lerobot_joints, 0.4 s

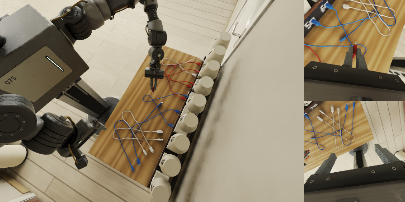R joints 124 5 -101 102 -75 32 -172, 456 -31 1210, 0 0 -100, 0 -100 0, 110. L joints 82 85 -114 122 -27 1 -118, 403 366 961, 35 -54 -77, -84 -55 1, 11. Torso joints 826. Camera 668 110 1728, -26 23 -94, 74 67 -4
{"right_j1.pos": 124.3, "right_j2.pos": 5.5, "right_j3.pos": -101.3, "right_j4.pos": 102.2, "right_j5.pos": -74.7, "right_j6.pos": 31.7, "right_j7.pos": -172.4, "right_grip.pos": 100, "left_j1.pos": 82.3, "left_j2.pos": 84.6, "left_j3.pos": -113.8, "left_j4.pos": 122.5, "left_j5.pos": -26.9, "left_j6.pos": 1.0, "left_j7.pos": -117.8, "left_grip.pos": 10, "t1.pos": 825.9}

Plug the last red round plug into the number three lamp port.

{"right_j1.pos": 124.4, "right_j2.pos": 5.5, "right_j3.pos": -101.3, "right_j4.pos": 102.2, "right_j5.pos": -74.7, "right_j6.pos": 31.8, "right_j7.pos": -172.4, "right_grip.pos": 100, "left_j1.pos": 86.5, "left_j2.pos": 76.7, "left_j3.pos": -118.3, "left_j4.pos": 125.2, "left_j5.pos": -20.9, "left_j6.pos": -23.4, "left_j7.pos": -91.3, "left_grip.pos": 0, "t1.pos": 825.3}
